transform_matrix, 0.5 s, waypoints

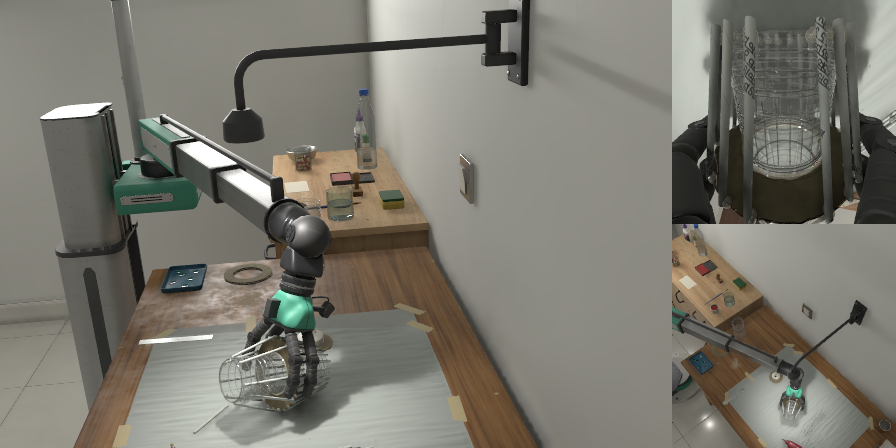R 381 -1044 63, -31 -23 -93, 59 -81 0, 116, tips 18 -67 148, 18 65 147, -18 62 147, -18 -61 147. Camera 445 -2124 699, 5 94 -32, 100 -7 -6
matrix: 0.746 0.591 -0.306 0.381 0.547 -0.806 -0.225 -1.044 -0.380 0.001 -0.925 0.063; gripper: 0.116; thumb: 0.018 -0.067 0.148; index: 0.018 0.065 0.147; middle: -0.018 0.062 0.147; ring: -0.018 -0.061 0.147

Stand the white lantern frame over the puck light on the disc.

matrix: 0.746 0.592 -0.306 0.380 0.547 -0.806 -0.226 -1.044 -0.380 0.002 -0.925 0.105; gripper: 0.101; thumb: 0.018 -0.059 0.150; index: 0.018 0.051 0.150; middle: -0.018 0.051 0.149; ring: -0.018 -0.052 0.149
